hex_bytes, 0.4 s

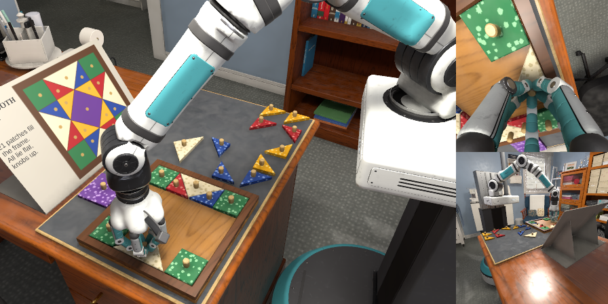R -171 647 493, 1 100 0, -96 1 27, 10, tips 0 -12 147, 12 -4 146, 7 11 147, -8 11 147, -12 -4 147. Base. Camera 704, 0 63 78, 100 -1 0

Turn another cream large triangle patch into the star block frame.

8037FF812800800800E328007AD8038577E080C84084980A7BF84980A7A17DA80D800800800
